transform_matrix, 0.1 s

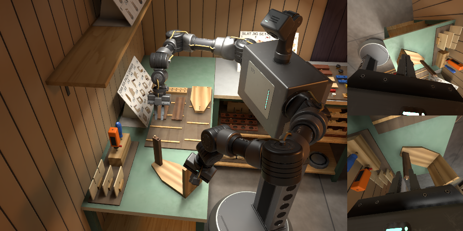R 526 -228 268, 16 33 -93, -91 40 -1, 20. L 499 222 308, 20 -23 -95, 63 -72 31, 0. Base. Camera 745 920 1264, -19 -74 -65, -96 27 -3
right matrix: -0.372 -0.915 0.158 0.526 -0.853 0.404 0.332 -0.228 -0.367 -0.012 -0.930 0.268; gripper: 0.020
left matrix: 0.751 0.628 0.203 0.499 0.660 -0.716 -0.229 0.222 0.001 0.306 -0.952 0.308; gripper: 0.000
base: 0.000 0.000 0.000

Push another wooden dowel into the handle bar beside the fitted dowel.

right matrix: -0.521 -0.826 0.216 0.498 -0.771 0.564 0.297 -0.278 -0.367 -0.011 -0.930 0.265
left matrix: 0.751 0.628 0.203 0.499 0.660 -0.715 -0.229 0.223 0.001 0.306 -0.952 0.307; gripper: 0.005
base: 0.000 0.000 0.001
